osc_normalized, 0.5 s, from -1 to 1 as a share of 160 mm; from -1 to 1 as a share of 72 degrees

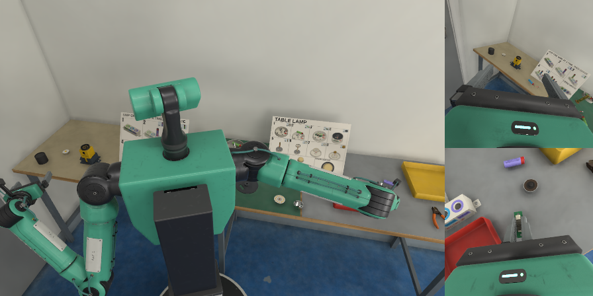R 129 -947 869, 45 -49 -75, -73 -68 1, 11. L 292 560 1176, 98 5 -21, 9 -98 18, 110. Base. Camera -617 -19 1945, 77 -14 -62, -19 -98 -2

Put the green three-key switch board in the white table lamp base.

[0.003, 0.004, 0.068, 0.000, 0.000, 0.000, 1.00, 0.000, 0.000, 0.000, 0.000, 0.000, 0.000, -1.00, 0.000, 0.000, 0.000]
